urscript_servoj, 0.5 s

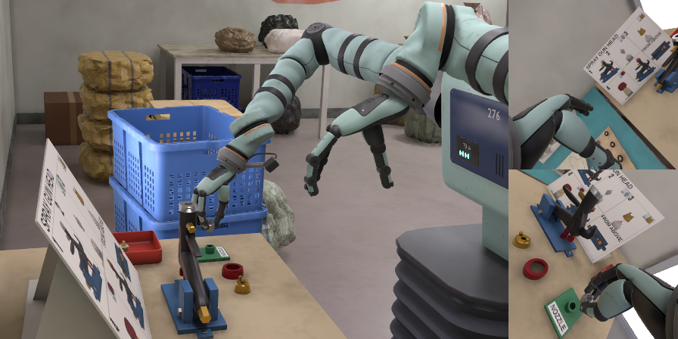R joints 78 91 -98 118 -139 32 -134, 470 -329 873, 0 0 -100, 96 30 0, 12, tips 13 27 104, 20 52 105, 5 52 105. L joints 83 80 -44 135 115 -113 111, 419 200 1111, 0 0 -100, -100 0 0, 81, tips 13 10 103, 18 -89 104, 3 -90 105. Torso joints 239. Base. Camera 762 948 1350, -27 -92 -27, -96 27 4
servoj([1.3649, 1.5877, -1.7143, 2.0514, -2.4254, 0.5575, -2.3351]) # right
rq_move(216) # right
set_thumb([0.013, 0.027, 0.104]) # right
set_index([0.020, 0.052, 0.105]) # right
set_middle([0.005, 0.052, 0.105]) # right
servoj([1.4454, 1.3876, -0.7673, 2.3597, 1.9998, -1.9641, 1.9419]) # left
rq_move(0) # left
set_thumb([0.013, 0.010, 0.103]) # left
set_index([0.018, -0.089, 0.104]) # left
set_middle([0.003, -0.090, 0.105]) # left
set_torso([0.239])
set_base([0.000, 0.000, 0.0000])

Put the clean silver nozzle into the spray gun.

servoj([1.7120, 1.6666, -1.7229, 2.1239, -2.0611, 0.8070, -2.6491]) # right
rq_move(255) # right
set_thumb([0.014, 0.039, 0.100]) # right
set_index([0.019, 0.046, 0.103]) # right
set_middle([0.005, 0.046, 0.103]) # right
servoj([1.4469, 1.3875, -0.7666, 2.3571, 2.0014, -1.9646, 1.9401]) # left
set_base([0.000, 0.000, 0.0001])
